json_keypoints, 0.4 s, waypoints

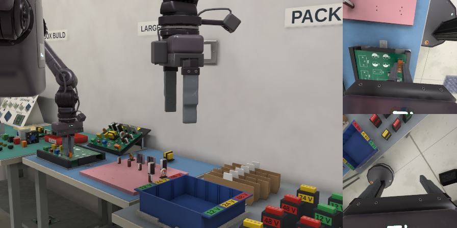R 389 -424 322, 0 0 -100, 0 -100 0, 110. L 175 404 46, 0 0 -100, -84 -54 0, 11. Base. Camera 230 -999 409, 24 96 -16, 97 -24 0
{"right": {"points": [388.8, -423.7, 442.2, 388.6, -358.7, 322.2, 388.6, -488.7, 322.1]}, "left": {"points": [174.6, 404.3, 166.5, 161.6, 395.4, 46.5, 188.1, 412.5, 46.5]}, "base": [0.0, 0.0, 0.000]}

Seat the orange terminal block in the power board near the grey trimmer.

{"right": {"points": [389.0, -423.6, 442.1, 388.9, -358.6, 322.1, 388.9, -488.6, 322.1]}, "left": {"points": [174.7, 402.3, 164.9, 163.7, 394.8, 44.9, 186.1, 409.2, 45.0]}, "base": [-0.1, 0.0, 0.000]}
